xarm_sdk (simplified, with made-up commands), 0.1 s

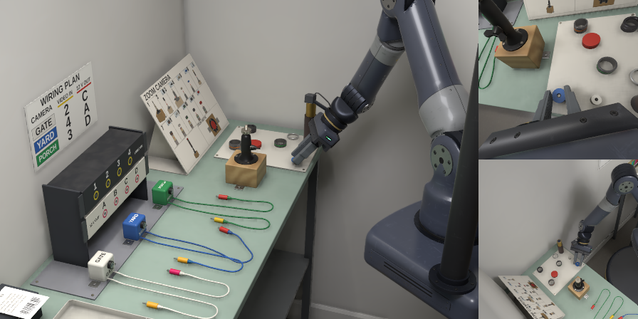R 534 33 22, 38 54 -75, 82 -58 -1, 25. Camera -671 1115 912, 70 -52 -49, -60 -80 0
arm.set_servo_cartesian([534.4, 32.6, 22.1, -179.4, -41.2, 54.3])
arm.set_gripper_position(196)

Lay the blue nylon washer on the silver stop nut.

arm.set_servo_cartesian([535.2, 36.8, 48.8, -179.5, -41.3, 54.4])
arm.set_gripper_position(178)
